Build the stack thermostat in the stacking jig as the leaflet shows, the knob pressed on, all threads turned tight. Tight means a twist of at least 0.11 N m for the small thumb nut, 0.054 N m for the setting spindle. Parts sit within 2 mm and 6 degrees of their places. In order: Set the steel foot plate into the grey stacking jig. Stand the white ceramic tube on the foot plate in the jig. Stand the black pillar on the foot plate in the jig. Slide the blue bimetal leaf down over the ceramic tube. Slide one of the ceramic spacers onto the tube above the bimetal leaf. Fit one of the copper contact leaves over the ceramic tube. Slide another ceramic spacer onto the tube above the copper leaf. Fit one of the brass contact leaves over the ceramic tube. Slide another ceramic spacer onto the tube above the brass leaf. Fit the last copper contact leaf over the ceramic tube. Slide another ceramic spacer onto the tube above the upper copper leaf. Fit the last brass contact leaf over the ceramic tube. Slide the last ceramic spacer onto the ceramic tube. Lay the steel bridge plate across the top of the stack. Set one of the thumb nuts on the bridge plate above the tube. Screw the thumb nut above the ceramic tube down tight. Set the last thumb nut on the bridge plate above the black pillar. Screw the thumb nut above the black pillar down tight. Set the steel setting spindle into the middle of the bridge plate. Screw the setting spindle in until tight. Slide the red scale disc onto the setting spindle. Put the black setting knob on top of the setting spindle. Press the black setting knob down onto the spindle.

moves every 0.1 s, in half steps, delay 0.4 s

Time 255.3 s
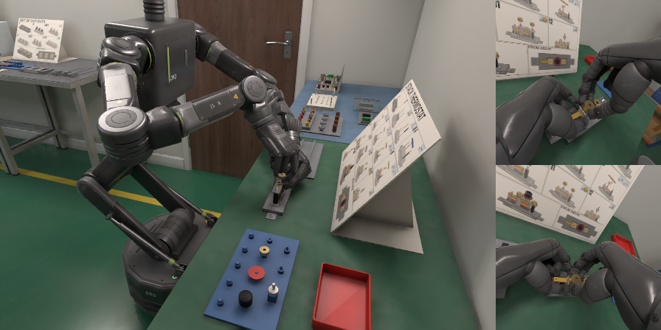C530 R522606420500600501571501430013t514531625i524558625m506560625r490539560l479540554e437566392 L522614421446547430421500561005t515468624i515439625m507456565r490458557l479459552e510582545

R499494502500384500500t500496500i500504500m500503500e436470476
R500496503501390498500t500498500
R500496503501398498500t501500500i500503500m500502500r500500502l500500501e477480491
R499500502501402498500l500500502
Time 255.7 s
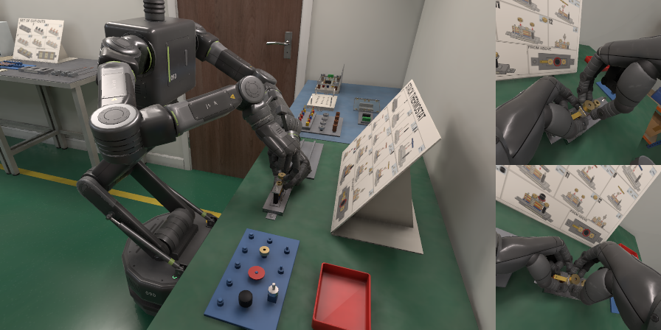C530 R521605420499600500593501464018t514529624i524562625m506563625r490539561l479540555e431563389 L522614421446547430421501561005t515468624i515439625m507456565r490458557l479459552e510582545

R500500500501404498500r500500502l501499502
R500500503501418498500t501506500i500495500m500495500r500501503l501499503
R500500503501452498500
Rt501505500i500495500m500495500
